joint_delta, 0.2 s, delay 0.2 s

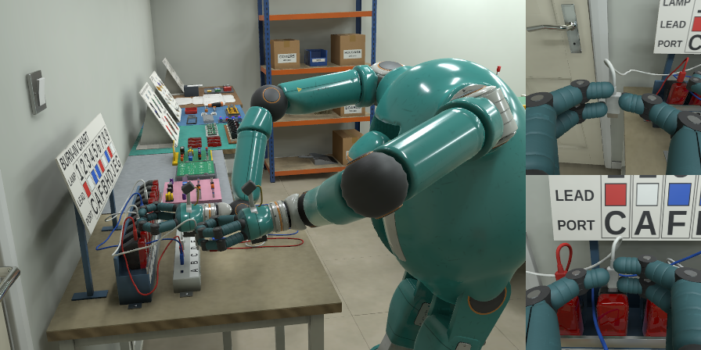R joints 99 15 -126 74 1 -78 -131, 678 -15 156, 100 1 4, 1 -100 5, 5, tips 0 -12 129, 12 8 130, -12 11 131. L joints 78 57 -96 124 -16 -90 -160, 546 177 189, 99 6 -12, 5 -100 -5, 7, tips 0 14 129, 12 -8 131, -12 -13 131. Torso joints 481. Base. Camera 521 1140 587, -11 -95 -29, -99 12 -4

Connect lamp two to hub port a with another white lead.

R494490502489513491490495t500513492i500491494m500488493 L503502502503501499498493t500486491i500511493m500513493 T499
